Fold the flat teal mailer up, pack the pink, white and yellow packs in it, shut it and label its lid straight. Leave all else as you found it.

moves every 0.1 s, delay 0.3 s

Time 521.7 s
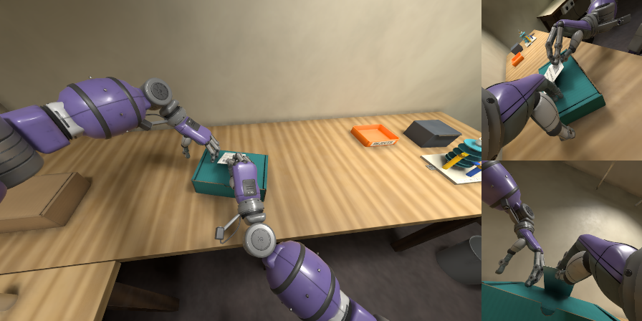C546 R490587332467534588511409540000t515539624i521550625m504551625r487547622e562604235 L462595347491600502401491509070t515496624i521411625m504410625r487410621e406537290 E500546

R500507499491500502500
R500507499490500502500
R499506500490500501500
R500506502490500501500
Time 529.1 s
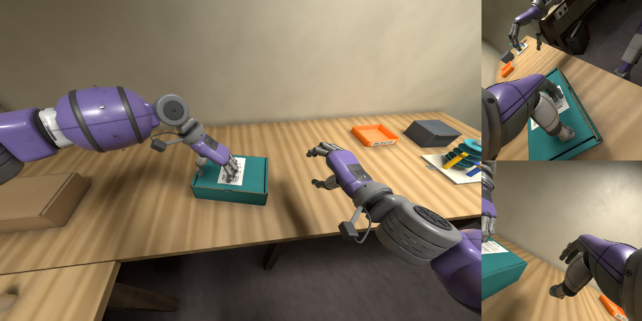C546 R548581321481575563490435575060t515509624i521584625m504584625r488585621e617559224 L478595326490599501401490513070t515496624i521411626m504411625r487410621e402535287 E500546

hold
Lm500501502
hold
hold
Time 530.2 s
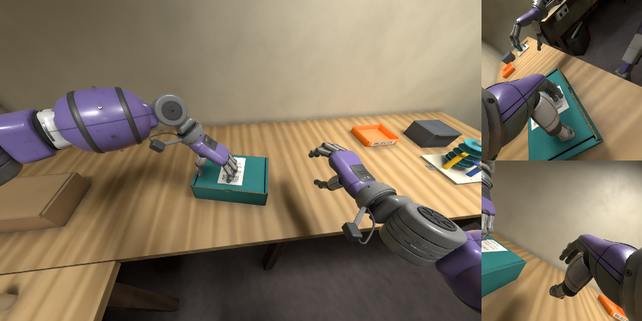C546 R549581321482575563490435575060t515509624i521584625m504584625r488585621e617559223 L477595326491600501401491513071t515496624i521410626m504410626r487410621e402535287 E500546

L453491506500486497500
L452494506500486497500
L450496506500485497500
L451495505500485497500
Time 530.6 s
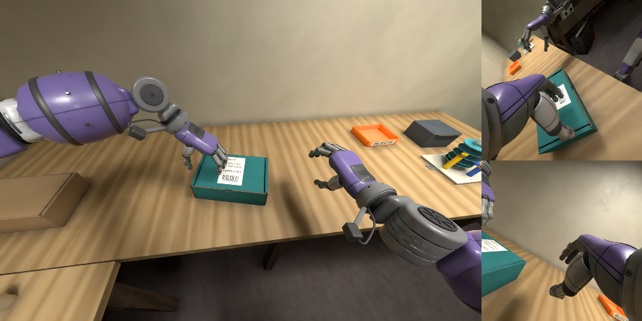C546 R549581321481575563490435575060t515509624i521584625m504584625r488585621e617558223 L468586327491600501401491505070t515496624i521410626m504411625r487410621e395532281 E500546

L451495506501485497500
L452496506501485498500
L460497504500487498500
L468497503500490498500
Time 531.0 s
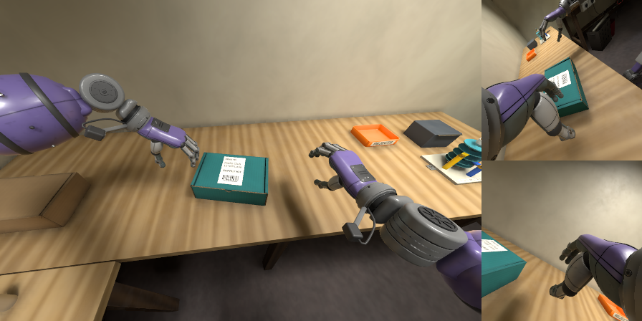C546 R549581321481575563490435575060t515509624i521584625m504584625r488585621e617558223 L446583330497600500402497482070t515496624i521410626m504411625r487410621e382532266 E500546

L481498502500494499500
hold
hold
hold
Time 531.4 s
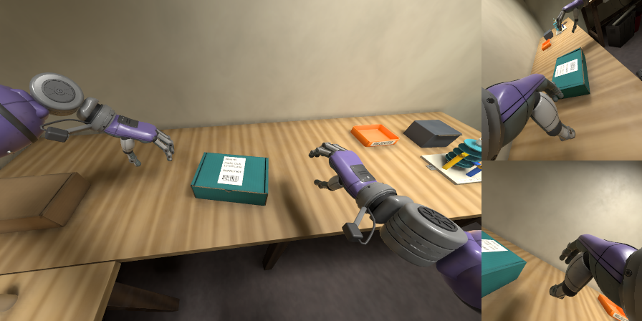C546 R549581321481575563490435575060t515509624i521584625m504584625r488585621e617559223 L432582332500600500406500467070t515496624i521410626m504411625r487410621e379531260 E500546

hold
hold
hold
hold
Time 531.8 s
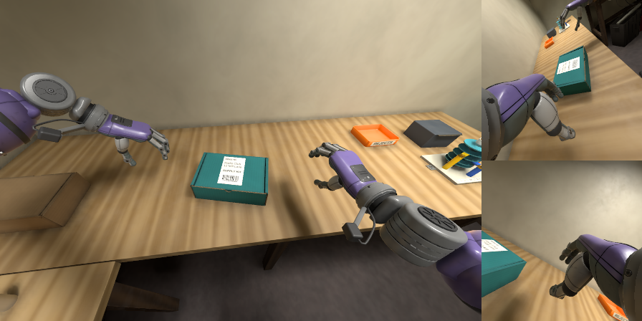C546 R549581321482575563490435575060t515509624i521584625m504584625r488585621e617559223 L430582332500600500406500465070t515496624i521410626m504411625r487410621e378531259 E500546

hold
hold
hold
hold
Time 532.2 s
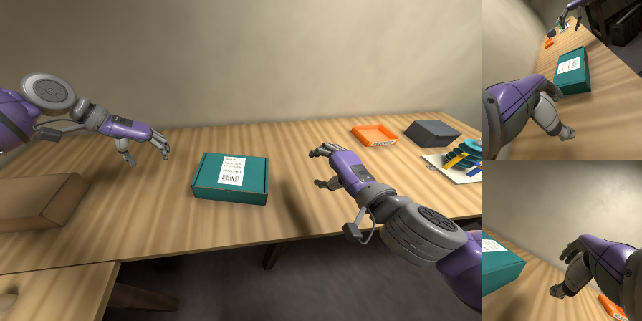C546 R549581321482575563490435575060t515509624i521584625m504584625r488585621e617559223 L430582332500600500406500465070t515496624i521410626m504411625r487410621e378531259 E500546

hold
hold
hold
hold
